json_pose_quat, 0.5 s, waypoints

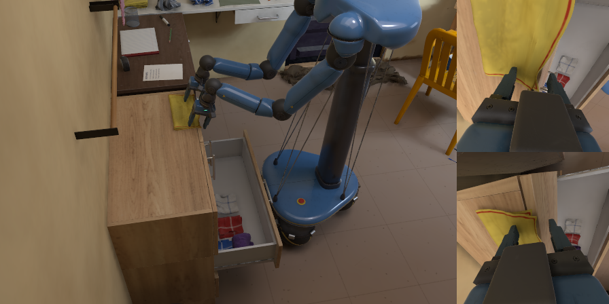R 623 -179 801, 36 0 -93, -93 0 -36, 64. L 622 9 802, 35 0 -94, -94 0 -35, 65. Base. Camera 755 1520 2124, -13 -70 -71, -98 18 1
{"right": {"position": [0.623, -0.179, 0.801], "rotation": [0.129, -0.695, 0.696, -0.127], "gripper": 0.064}, "left": {"position": [0.622, 0.009, 0.802], "rotation": [0.127, -0.694, 0.697, -0.127], "gripper": 0.065}, "base": [0.000, 0.000, 0.000]}

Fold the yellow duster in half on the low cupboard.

{"right": {"position": [0.614, -0.180, 0.789], "rotation": [0.216, -0.674, 0.674, -0.213]}, "left": {"position": [0.614, 0.009, 0.791], "rotation": [0.214, -0.676, 0.673, -0.212], "gripper": 0.064}}
